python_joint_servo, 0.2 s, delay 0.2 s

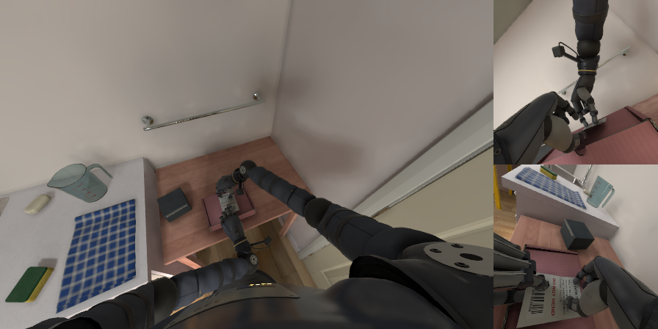R joints 34 9 -50 61 64 -56 -46, 507 26 82, -13 5 -99, 30 95 1, 14, tips 15 27 125, 14 68 126, 7 44 74, -10 40 66, -22 39 59. L joints 14 0 -86 56 -78 -96 128, 428 8 97, 85 18 -50, -46 -22 -86, 14, tips 15 -27 125, 15 -67 125, 6 -44 74, -10 -41 66, -22 -40 59. Torso joints 905. Base. Head -10 52. Camera 123 -13 810, 61 -11 -79, -17 -98 0
right.servo_j([0.596, 0.152, -0.868, 1.057, 1.115, -0.980, -0.805])
right.gripper.move(0.014)
right.move_thumb(0.015, 0.027, 0.125)
right.move_index(0.014, 0.068, 0.126)
right.move_middle(0.007, 0.044, 0.074)
right.move_ring(-0.010, 0.040, 0.066)
right.move_little(-0.022, 0.039, 0.059)
left.servo_j([0.238, 0.004, -1.498, 0.972, -1.359, -1.682, 2.236])
left.gripper.move(0.014)
left.move_thumb(0.015, -0.027, 0.125)
left.move_index(0.015, -0.067, 0.125)
left.move_middle(0.006, -0.044, 0.074)
left.move_ring(-0.010, -0.041, 0.066)
left.move_little(-0.022, -0.040, 0.059)
torso.move(0.905)
base.move(0.000, 0.000, 0.000)
head.move(-0.176, 0.907)

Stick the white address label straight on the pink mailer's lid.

right.servo_j([0.596, 0.149, -0.872, 1.040, 1.112, -0.981, -0.809])
right.gripper.move(0.011)
right.move_thumb(0.014, 0.028, 0.125)
right.move_index(0.015, 0.064, 0.125)
right.move_ring(-0.010, 0.040, 0.065)
right.move_little(-0.021, 0.039, 0.059)
left.servo_j([0.217, 0.002, -1.506, 0.982, -1.372, -1.702, 2.230])
left.gripper.move(0.012)
left.move_thumb(0.015, -0.029, 0.125)
left.move_index(0.015, -0.066, 0.125)
left.move_little(-0.021, -0.039, 0.060)
